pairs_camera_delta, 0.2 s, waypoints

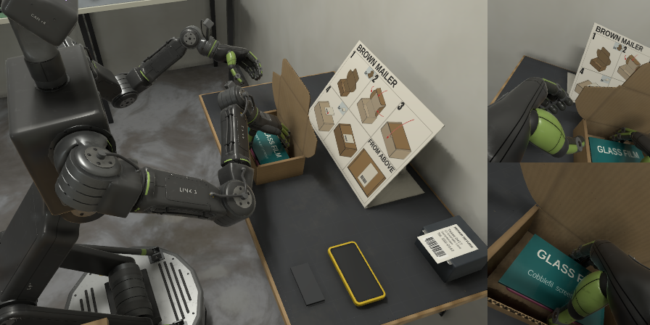R 67 -60 1246, 0 69 72, 96 -20 20, 94, tips 14 -8 124, 21 101 126, 4 102 125, -13 101 122, -27 100 104. L 21 -270 1292, 49 87 -11, -81 40 -42, 52, tips 15 -13 125, 21 -80 125, 4 -80 126, -13 -81 122, -27 -83 109. Base. Camera 897, 0 -70 -71

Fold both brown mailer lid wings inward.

R: position x=+0 y=-8 z=-8 grip=-1 thumb thumb_x=+1 thumb_y=+0 thumb_z=+0 ring ring_x=+0 ring_y=+1 ring_z=+0 little little_x=-1 little_y=+1 little_z=-1 | L: position x=+0 y=+0 z=+0 grip=+1 thumb thumb_x=+0 thumb_y=+0 thumb_z=-1 index index_x=+0 index_y=+0 index_z=+0 middle middle_x=+0 middle_y=+0 middle_z=+0 ring ring_x=+0 ring_y=+0 ring_z=+0 little little_x=+0 little_y=-1 little_z=-1
